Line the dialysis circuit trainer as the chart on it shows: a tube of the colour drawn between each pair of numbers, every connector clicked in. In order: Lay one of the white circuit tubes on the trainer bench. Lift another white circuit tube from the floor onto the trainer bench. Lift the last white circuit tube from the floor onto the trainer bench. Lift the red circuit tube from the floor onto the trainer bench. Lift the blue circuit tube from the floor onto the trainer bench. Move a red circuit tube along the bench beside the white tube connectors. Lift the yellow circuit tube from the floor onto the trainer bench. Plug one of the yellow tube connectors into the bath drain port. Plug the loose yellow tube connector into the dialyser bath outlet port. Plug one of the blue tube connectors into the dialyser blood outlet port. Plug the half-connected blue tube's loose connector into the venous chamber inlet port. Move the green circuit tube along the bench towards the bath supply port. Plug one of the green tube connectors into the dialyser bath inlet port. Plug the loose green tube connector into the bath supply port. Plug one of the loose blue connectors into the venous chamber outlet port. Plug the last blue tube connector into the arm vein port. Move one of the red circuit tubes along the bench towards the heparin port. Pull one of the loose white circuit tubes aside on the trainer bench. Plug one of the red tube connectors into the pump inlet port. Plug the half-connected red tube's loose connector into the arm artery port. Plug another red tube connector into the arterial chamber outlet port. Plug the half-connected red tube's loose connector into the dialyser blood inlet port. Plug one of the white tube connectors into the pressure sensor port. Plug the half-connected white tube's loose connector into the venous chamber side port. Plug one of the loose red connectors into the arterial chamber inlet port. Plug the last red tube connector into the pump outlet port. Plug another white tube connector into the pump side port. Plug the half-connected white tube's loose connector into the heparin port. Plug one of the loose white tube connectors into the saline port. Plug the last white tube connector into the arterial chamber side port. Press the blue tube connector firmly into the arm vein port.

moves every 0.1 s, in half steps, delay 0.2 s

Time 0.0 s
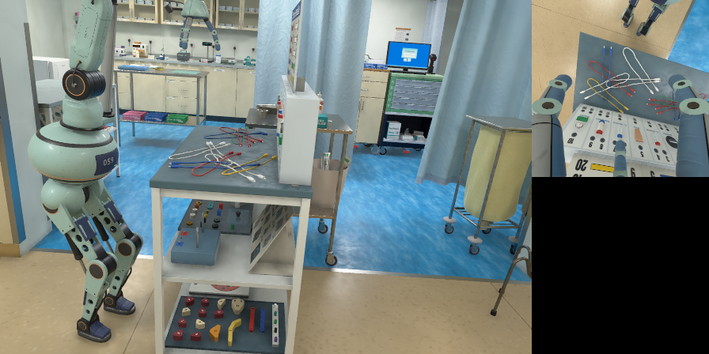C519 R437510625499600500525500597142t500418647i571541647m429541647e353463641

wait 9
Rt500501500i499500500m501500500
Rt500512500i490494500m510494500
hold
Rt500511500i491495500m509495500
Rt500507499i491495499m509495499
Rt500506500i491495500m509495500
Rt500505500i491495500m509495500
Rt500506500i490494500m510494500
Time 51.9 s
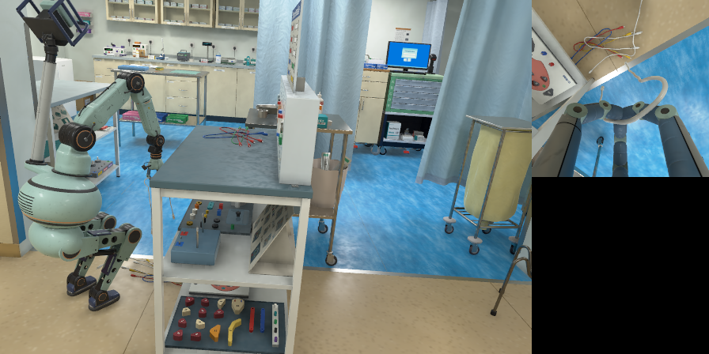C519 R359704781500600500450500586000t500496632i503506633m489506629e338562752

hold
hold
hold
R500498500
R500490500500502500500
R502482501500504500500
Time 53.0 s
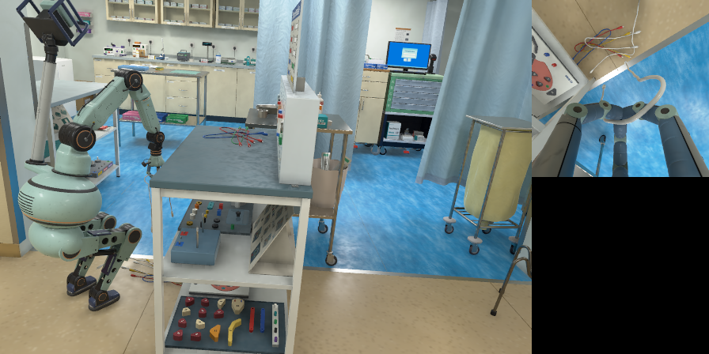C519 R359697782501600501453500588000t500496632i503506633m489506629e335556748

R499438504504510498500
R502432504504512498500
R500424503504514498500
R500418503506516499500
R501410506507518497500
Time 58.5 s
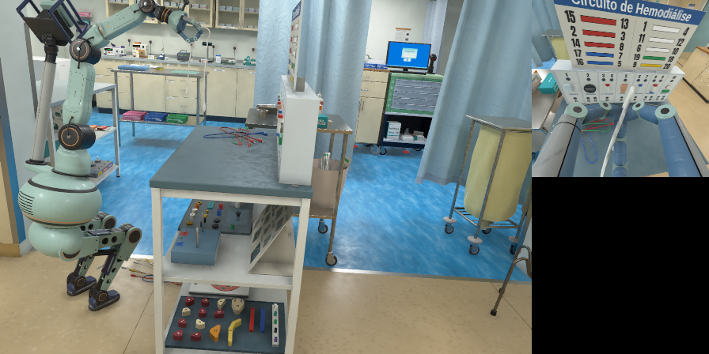C519 R433500699592535481468538413000t500497632i503506633m489506629e304527709

R513506468507510497500
R510504473504508498500
R508504479503506500500
R507506483503506500500
hold
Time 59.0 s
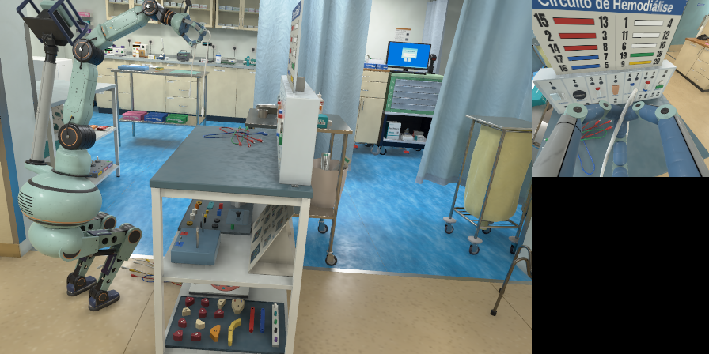C519 R436502691590535475461543419000t500497632i503506633m489506629e307527709

R501500498
hold
hold
hold
hold
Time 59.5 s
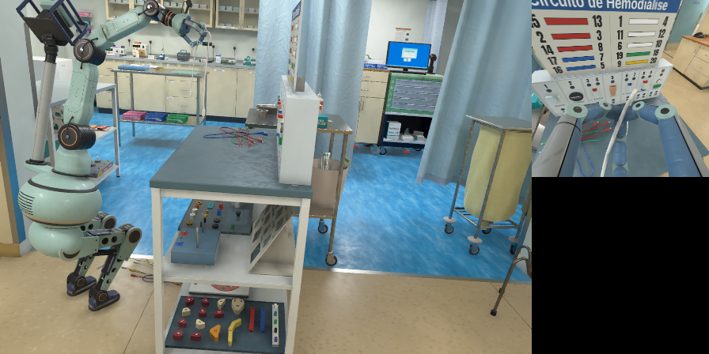C519 R437502688590535473459544420000t500497632i503506633m489506629e308528709

hold
hold
hold
hold
hold
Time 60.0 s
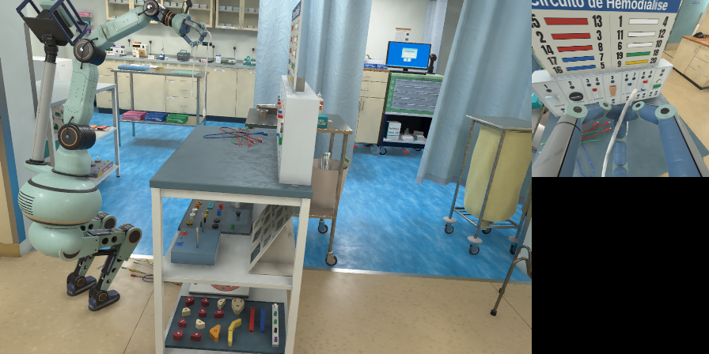C519 R437502688590535473459544420000t500497632i503506633m489506629e308528709

hold
hold
hold
hold
hold
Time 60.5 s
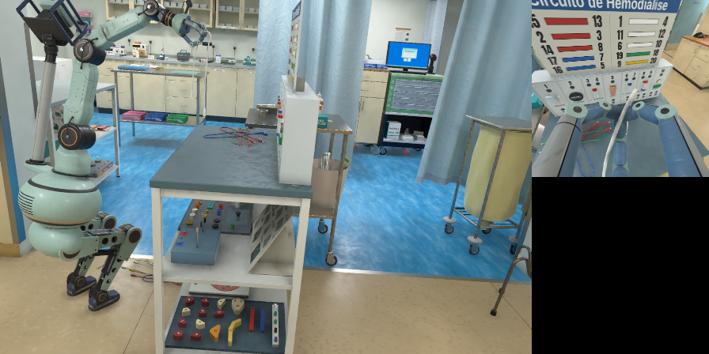C519 R437502688590535473459544420000t500497632i503506633m489506629e308528709

R501506498
R504512498
R504518498
R505524496500500503500
R508528496502500504500
R509534494502500504500
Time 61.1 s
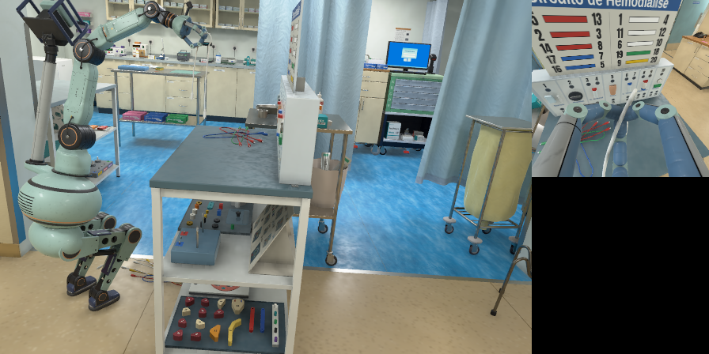C519 R438505688590535473459544420000t500497632i503506633m489506629e307527709

R510540493501500506500
R511544491501500506500
R515548486503502507500
R514552483504504508500
R515558479504504508500
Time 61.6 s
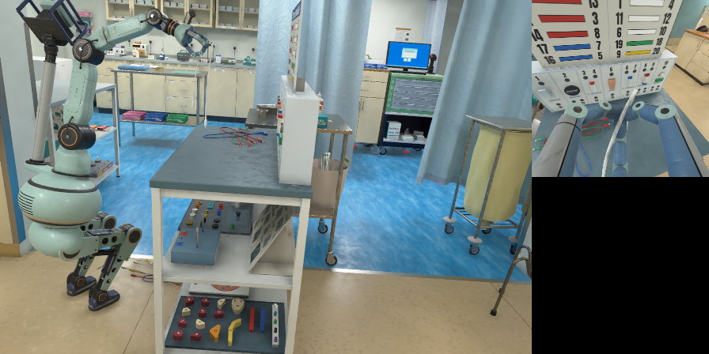C519 R441516686588540473457543421000t500497632i503506633m489506629e307527709

R516564474505504511500
R515564469505506511500
R515566464506508512500
R515566462506510512500
R513564460505512513500
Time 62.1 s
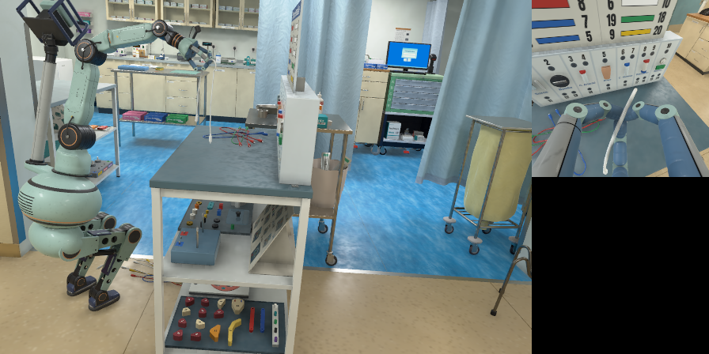C519 R445532679583548471449542425000t500497632i503506633m489506629e311528708

R511564456507512515500
R508562454508512513500
R508560451508512513500
R506560453508514513500
R506558450508514513500
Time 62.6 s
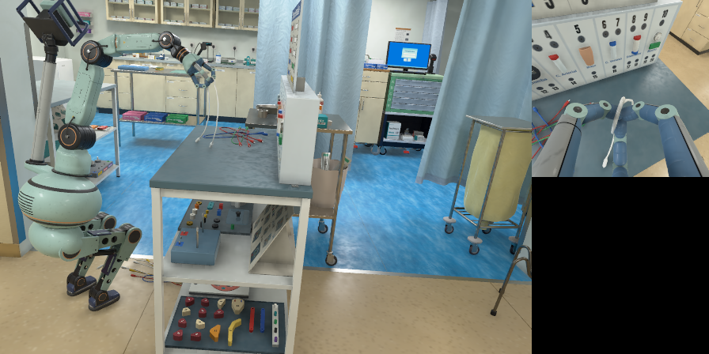C519 R448550667573560467437540433000t500497632i503506633m489506629e319529705

R503556448506514512500
R501556447506514512500
R499556446508516513500
R499554446508516513500
R496554443506516512500
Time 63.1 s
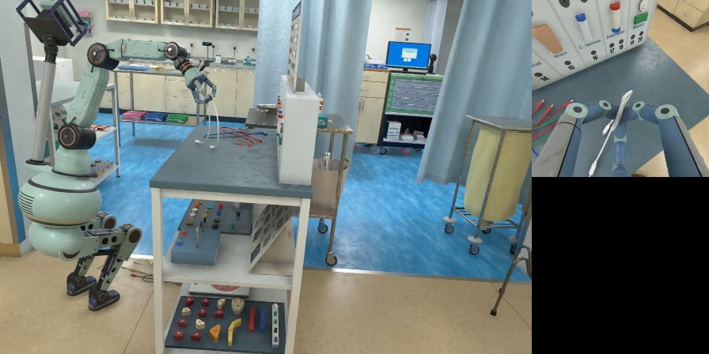C519 R448566653561570463425536445000t500497632i503506633m489506629e328531701

R495552445507516510500
R493550444507516510500
R493550441507516510500
R490550441507516510500
R488548440507516510500
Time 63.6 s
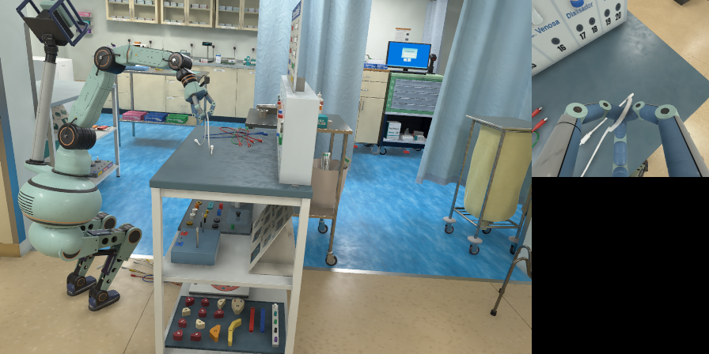C519 R447580638547579460414531460000t500497632i503506633m489506629e337535695

R488546440507516510500
R487546439507516510500
R486546441506516509500
R484546440506516509500
R484542440506516509500
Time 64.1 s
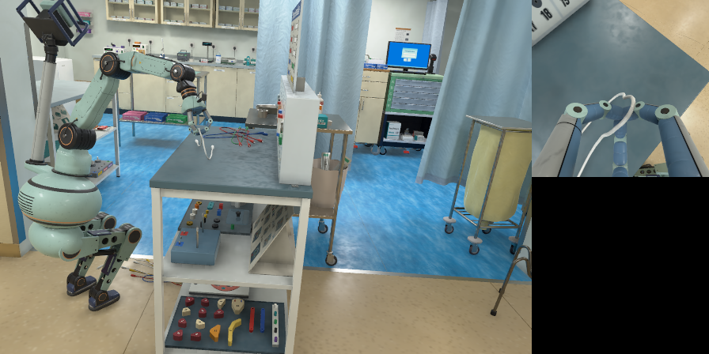C519 R443593621533586460406525475000t500497632i503506633m489506629e346540686

R482540438506516509500
R482536443506514509500
R484534447505514506500
R484530450504512505500
R485524455504510505500
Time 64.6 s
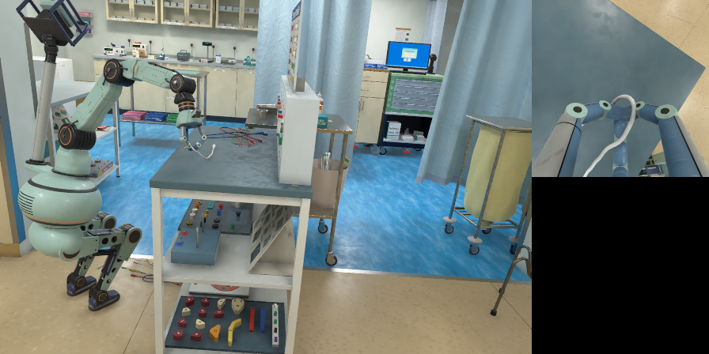C519 R438604606520590462402518490000t500497632i503506633m489506629e353546675

R487522459504510505500
R488518462502508504500
R490516466502506504500
R490510473500506503500
R493508475502506501500
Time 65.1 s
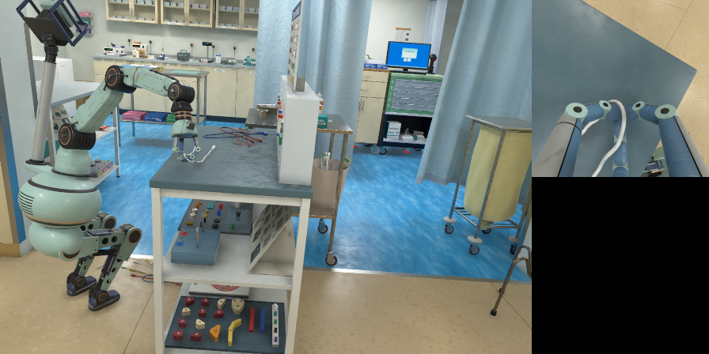C519 R434611594513592463401514500000t500497632i503506633m489506629e356551668

R496506482502504501500
R498506486
R497502493
hold
R500500500
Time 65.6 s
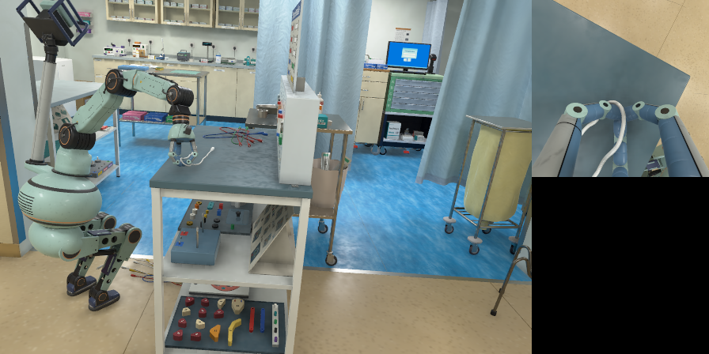C519 R433613589510593464401512503000t500497632i503506633m489506629e357553664

hold
hold
R496500495
R491502489
R485504480
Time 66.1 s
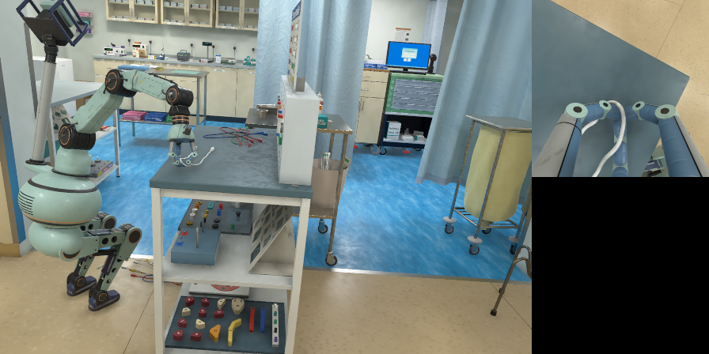C519 R433613589510593464401512503000t500497632i503506633m489506629e357553664

R481504474
R479504471
R479504468
R480502469
R483502476
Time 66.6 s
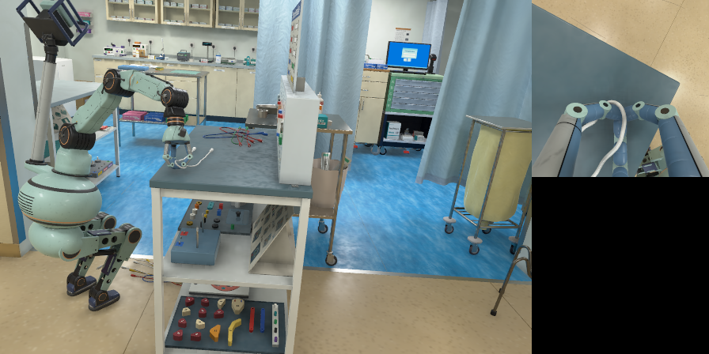C519 R429613583510593464401512503000t500497632i503506633m489506629e356552662

R486502482
R491502489
R496500495
R500500497
hold
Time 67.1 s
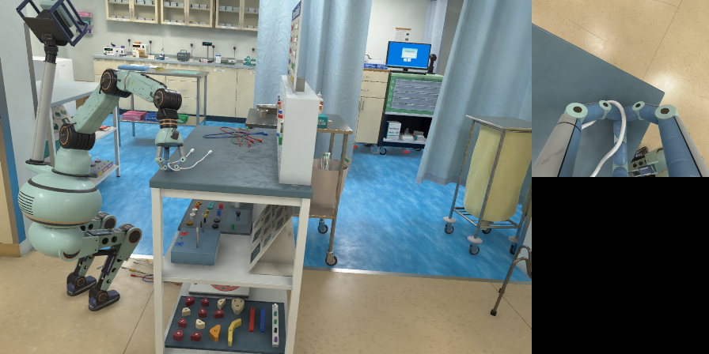C519 R425614577510593464401512503000t500497632i503506633m489506629e354552659

R500500500
Rt500504503i498494501m504498501
Rt500493505i508500505m494504504
Rt500495501i509500505m494504504
Rt500495500i509501504m494504504
Rt500495501i508503504m493504504
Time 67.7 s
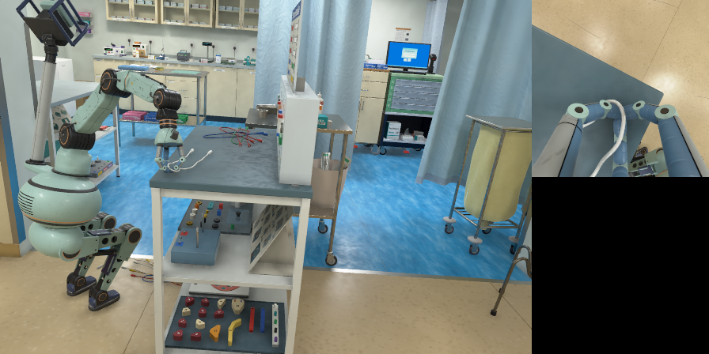C519 R425614577510593464401512503003t500494637i506506637m488507631e354552659

Rt500495501i507504504m493504504
Rt500495500i508504503m493504503
Rt500495500i508504503m495503503
Rt500495500i508505503
Rt500495500i508505503m498501502
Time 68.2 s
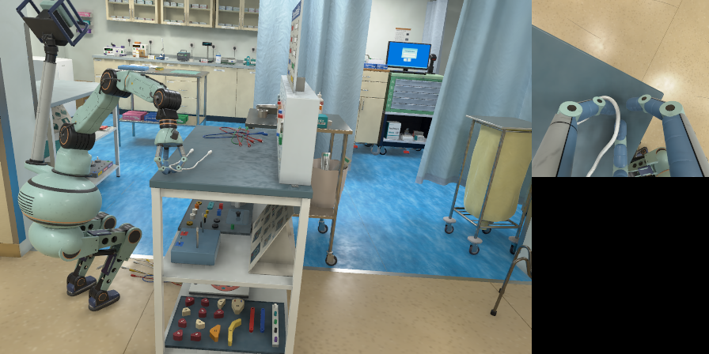C519 R425614577510593464401512503024t500486636i518510642m478513637e354552659

Rt500495500i508505502m498501502
Rt500494501i508505502m497501502
Rt500492502i508505502m496502502
Rt500491503m495502502
R500494503t500492504
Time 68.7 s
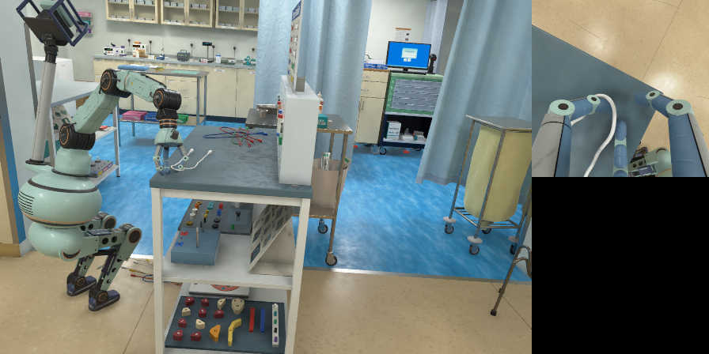C519 R425614577510593464401512503039t500478637i530517646m477514639e354552659

R499480509t500494504m494503502
R496460517t500495504m495503502
R494442523t500495504m498501502
R493440524t500495504m500500502
R494454518t500494503m501500502
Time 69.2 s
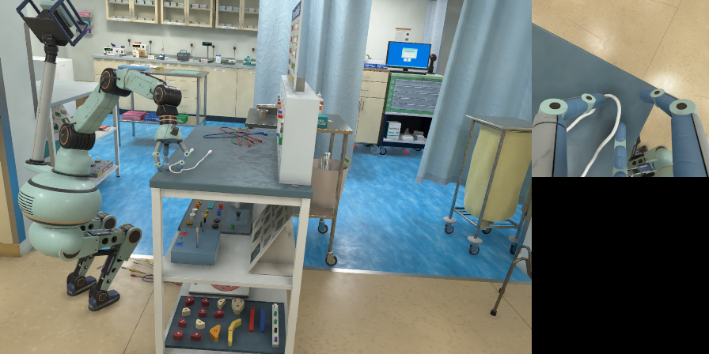C519 R424608579510593464401512503055t500467643i534520647m471516641e353550661

R497472510m500501502
R499488504m499501502
Rm498501502
R500500500m497501502
Rm497501502
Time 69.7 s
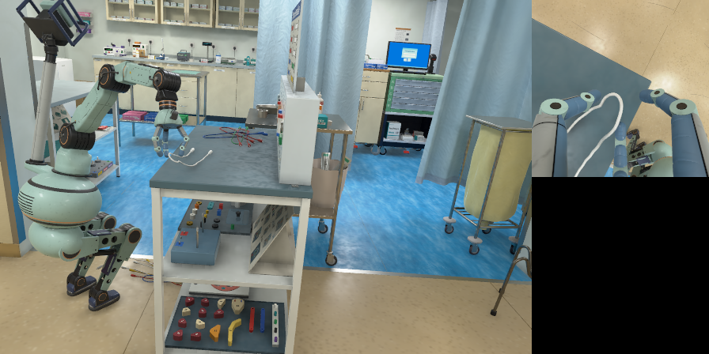C519 R423599583510593464401512503060t500461647i534520647m470518644e351548663

Rm497502502
hold
hold
hold
hold
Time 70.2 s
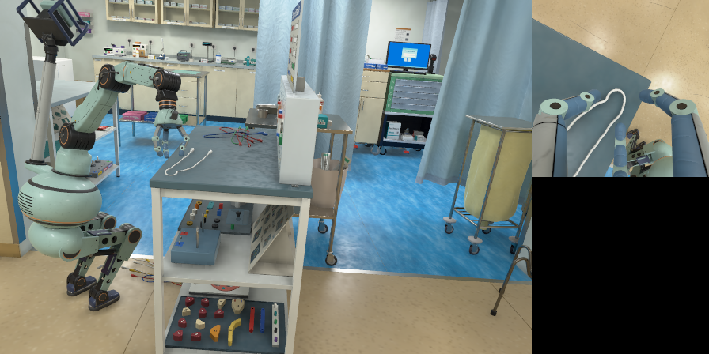C519 R423599583510593464401512503063t500461647i534520647m466520647e351548663

hold
hold
hold
hold
hold
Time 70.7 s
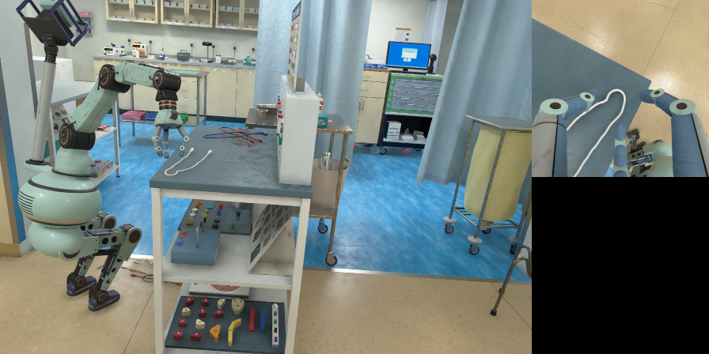C519 R423599583510593464401512503063t500461647i534520647m466520647e351548663

hold
hold
R499500502t500498500i502501499m498501499
R498494516500498503500t500503494i494496486m506496486
R497488535500496503500t500507489m507496486
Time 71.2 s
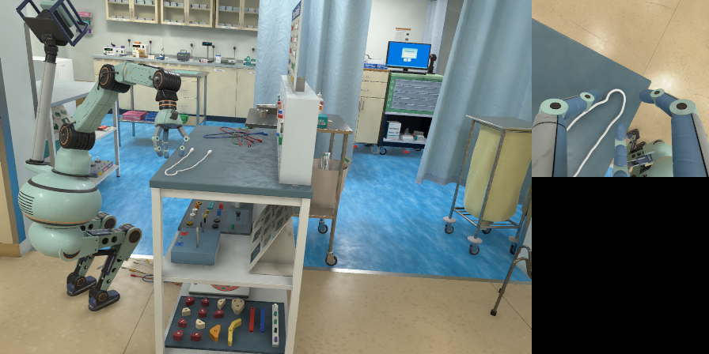C519 R423599583510593464401512503063t500460647i534520647m466520647e351548663

R498482558500492503500t500508487i493496488m507496488
R500476579502488504500t500509491i492496495m508496495
R507474603503484507500i491495499m509495499
R514476622503480507500i490494500m510494500
R517480632503476507500t500503500i496497500m504497500
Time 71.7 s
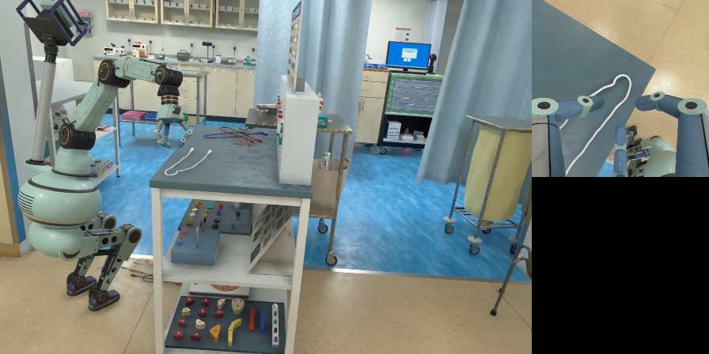C519 R423595594510593465401510498045t500469634i526515633m474515633e348543671

R516482636503474507500t500505500i496498500m504497500
R515486638503472507500t500507500
R513490637503472507500i498499500m502499500
R510494637503470507500t500504500
R507500635504470508500t500501499i497498498m503499498
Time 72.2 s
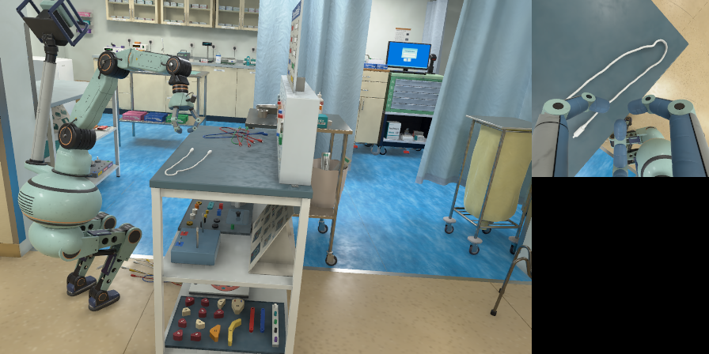C519 R427590634512594469404503473024t500478633i517510633m483509633e340536692

R502504636505470506500t500504497i493496495m508496495
R496506637505468506500t500501499i498499499m502499499
R490508635504468505500t500501501i502501502m498501502
R485512634504468505500i504502503m495502503
R478518634505466506500
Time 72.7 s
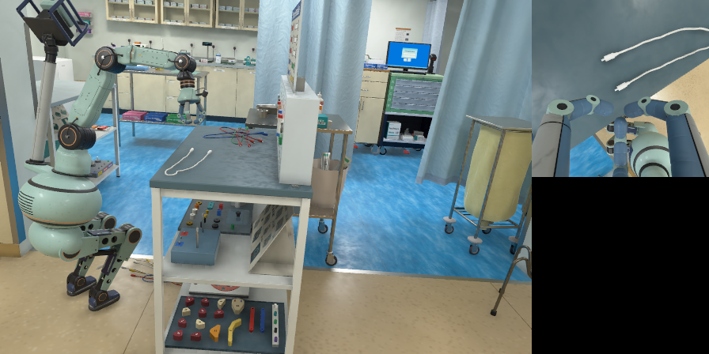C519 R427590667515595474414499449014t500482631i512507630m489507630e333533702

R473522631505464506500
R467526626505466506500
R462530625507466507500
R456534624507464507500
R450540619505464506500
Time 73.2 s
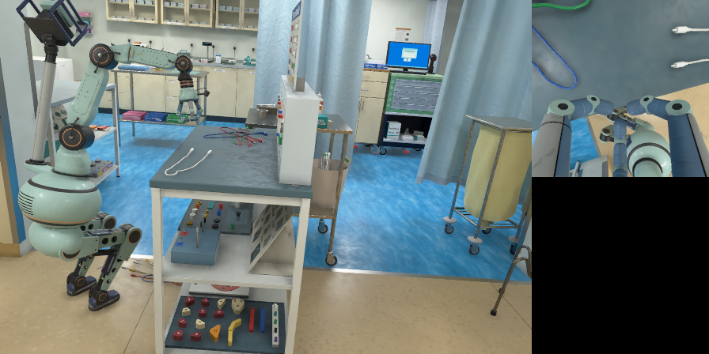C519 R419596707517597482437496423021t500481633i515509633m484509633e321531710

R446546614505464506500
R442550609506464509500
R439556604506464509500
R435562599507466507500
R430568595507466507500
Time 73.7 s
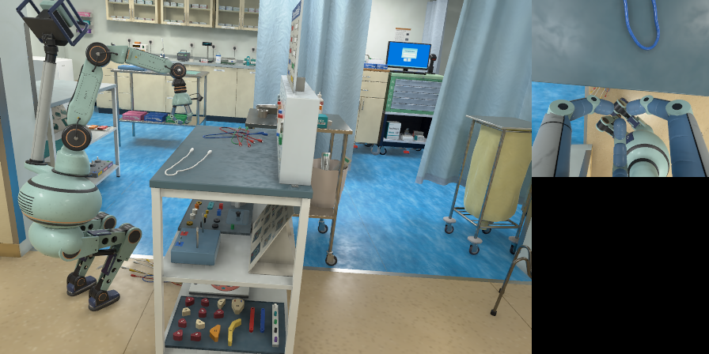C519 R405608738515598490466496406021t500481633i515509633m484509633e315530712

R427574588504466508500
R428580581504466508500
R427588576504466508500
R426594570504468508500
R426600563504470508500
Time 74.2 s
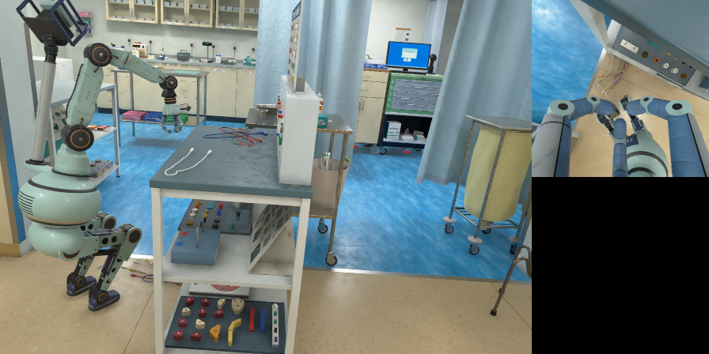C519 R385628762510599497498498400021t500481633i515509633m484509633e316530715

R428606557504472508500
R430612551503474507500
R434616544503476507500
R436622538503478507500
R441628532503478507500
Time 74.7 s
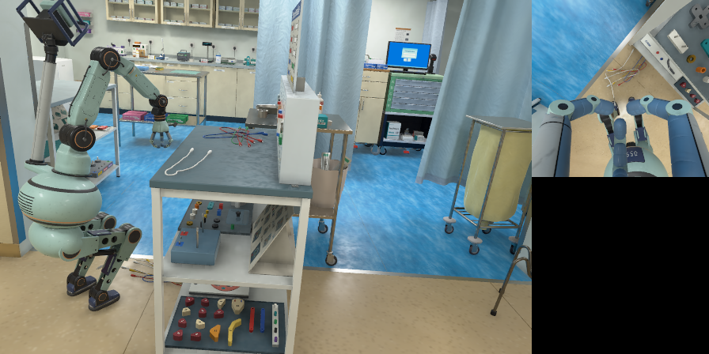C519 R365655777504600500525499403021t500481633i516509633m484509633e322536727

R446630528502480504500
R451632524502484504500
R454634519502484504500
R460636515503486502500
R463638511502488501500
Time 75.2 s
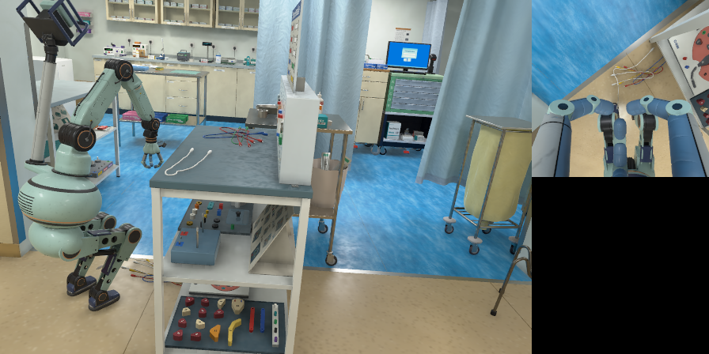C519 R350689785499600501542501409021t500481633i516509633m484509633e330553748

R465642507502490501500
R471644506502492501500
R474642501502492501500
R480642498502494501500
R482644494502494501500
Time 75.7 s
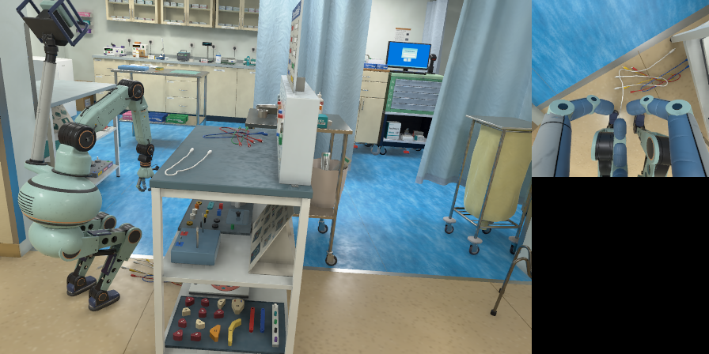C519 R340726787497600501551502414021t500481633i516509633m484509633e335582767

R483644493
R484640491503496500500
R487642491
R489638487
R492630484501500498500
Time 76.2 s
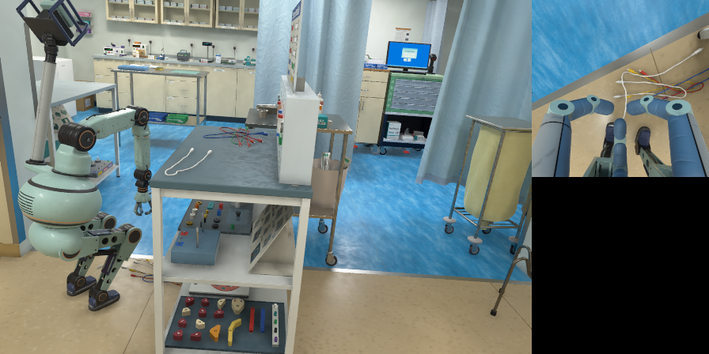C519 R335764786496600501556503417021t500481633i516509633m484509633e336619775

R493616483
R494606481
R494594481
R494580484
R495564487
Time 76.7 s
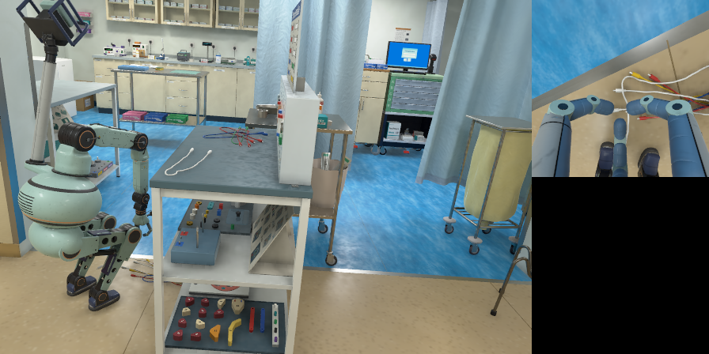C519 R333796782496600501556503417021t500481633i516509633m484509633e333649771

R495552487
R497536490
R497526493
R498514496
hold
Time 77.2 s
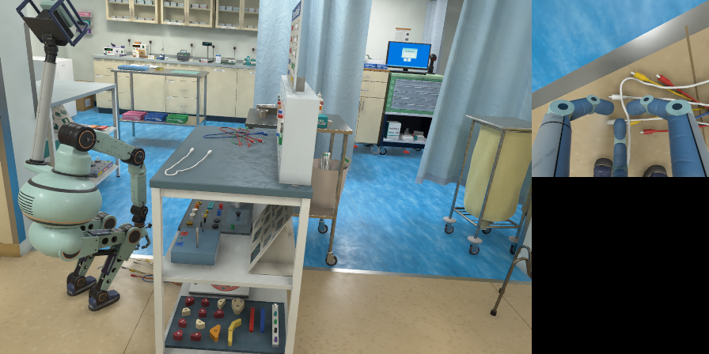C519 R331810779497600501556503417021t500481633i516509633m484509633e331661766

hold
R500502497500494500500
R499504494500488500500
R499506492501480498500
R498508489501474498500
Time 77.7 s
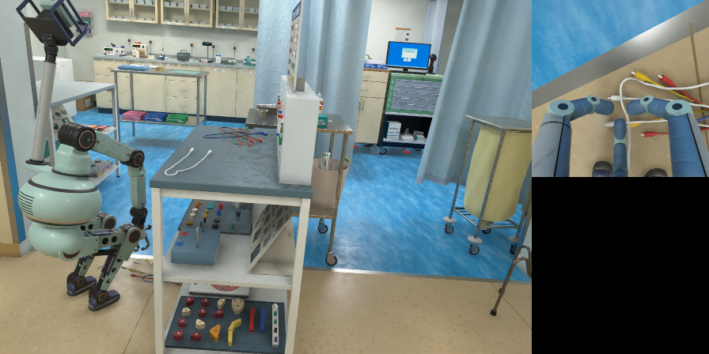C519 R331812778497600501558503419021t500481633i516509633m484509633e330663765

R498512486501468498500
R496514488501466498500
R498516489500466500500
R498518489500464500500
R497518490501462498500
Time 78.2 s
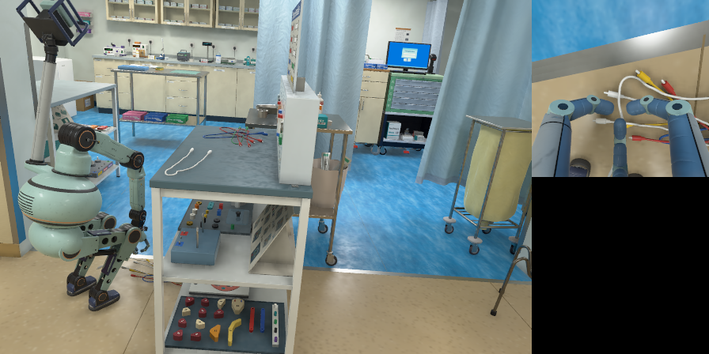C519 R331814775497600502576503435021t500481633i516509633m484509633e330665764

R497518493501462498500
R499520492501464498500
R499520494501466498500
R499518494501468498500
R500518497500470500500
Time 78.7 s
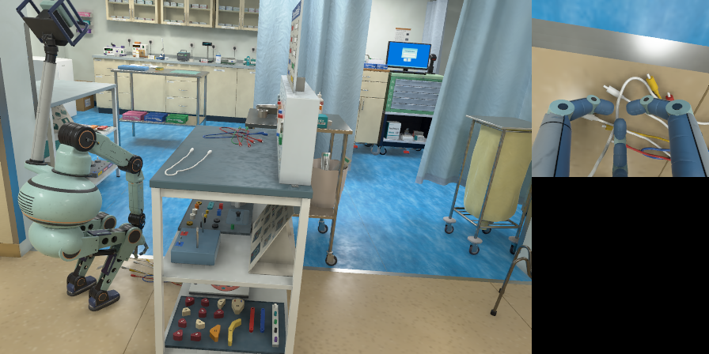C519 R330820772498600501595503468021t500481633i516509633m484509633e329671760

R501520498500476500500
R501522498502484501500
R501522498502492501500
R500524500
R500520500
